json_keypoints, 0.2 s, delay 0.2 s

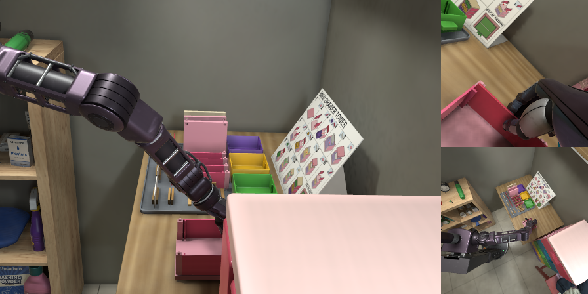R 357 -622 851, 2 -6 -100, 54 -84 6, 0, tips 13 33 105, 21 45 105, 6 44 105, -8 35 49, -18 35 44. Base. Camera -523 -1009 1525, 82 39 -42, 45 -89 5
{"arm": {"points": [354.4, -615.1, 970.6, 351.7, -613.4, 850.3, 362.5, -630.2, 851.5], "thumb": [13.2, 32.6, 104.7], "index": [20.6, 44.5, 105.2], "middle": [5.9, 43.7, 105.3], "ring": [-8.2, 35.4, 48.6], "little": [-18.2, 34.8, 44.0]}, "base": [0.0, 0.0, 0.000]}

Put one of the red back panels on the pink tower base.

{"arm": {"points": [354.6, -615.0, 960.8, 351.9, -613.5, 840.5, 362.7, -630.3, 841.7], "thumb": [13.8, 40.8, 101.6], "index": [18.9, 40.7, 103.6], "middle": [5.4, 39.3, 103.6], "ring": [-8.2, 34.7, 48.2], "little": [-18.0, 34.9, 44.1]}}
